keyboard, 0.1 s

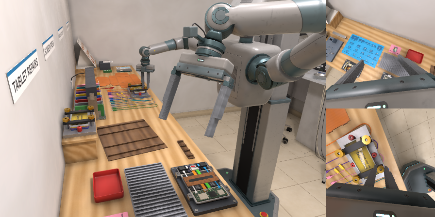R -127 546 1726, 0 100 0, 96 0 -27, 26. L 56 257 526, -32 88 -36, -75 0 66, 128. Base. Camera 1361, 0 39 92, 100 -1 0

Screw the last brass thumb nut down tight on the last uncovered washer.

R> e5 x8
